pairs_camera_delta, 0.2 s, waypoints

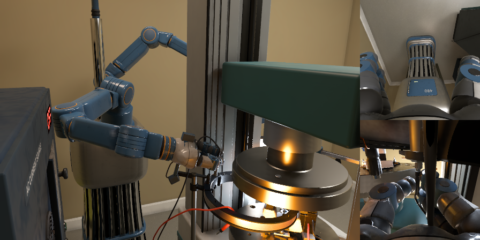R 89 98 727, 94 21 26, -19 -31 93, 1, tips 0 -17 116, 15 8 119, -15 6 119. L 130 -104 1519, 0 97 25, 36 23 -91, 115, tips 0 72 116, 15 -71 117, -15 -71 117. Camera 292, 0 -97 -25

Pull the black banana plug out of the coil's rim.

R: position x=+1 y=-4 z=-2 rotation rx=+0.0 ry=+0.1 rz=-0.1 grip=-1 thumb thumb_x=+0 thumb_y=+16 thumb_z=-10 index index_x=+1 index_y=-14 index_z=-8 middle middle_x=+0 middle_y=-11 middle_z=-7 | L: position x=+0 y=+0 z=+0
